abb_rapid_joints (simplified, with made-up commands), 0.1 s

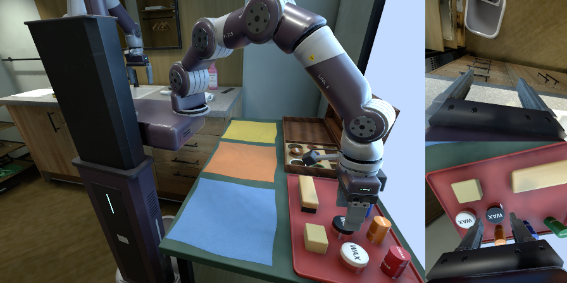R joints 113 47 20 70 5 40 -31, -125 -659 69, 2 -9 -100, 100 9 1, 58. L joints 6 -10 16 126 0 49 0, 305 214 256, -1 1 -100, -10 100 1, 94. Torso joints 700. Base. Camera -540 -509 431, 82 34 -45, 36 -93 -4
T_ROB_R: MoveAbsJ [112.7,46.6,19.8,69.7,4.6,39.7,-31.5], v10, fine, tool0;
T_ROB_R: g_MoveTo 58.0;
T_ROB_L: MoveAbsJ [5.9,-9.6,15.9,125.6,-0.4,48.7,-0.1], v10, fine, tool0;
T_ROB_L: g_MoveTo 93.9;
Set_torso [699.9];
Set_base [0.0,0.0,0.0];

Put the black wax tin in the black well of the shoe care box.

T_ROB_R: MoveAbsJ [112.8,49.3,20.6,68.4,4.4,37.1,-31.5], v150, fine, tool0;
T_ROB_L: MoveAbsJ [5.8,-9.6,15.9,125.6,-0.4,48.6,0.0], v10, fine, tool0;
Set_base [0.0,-0.2,0.0];
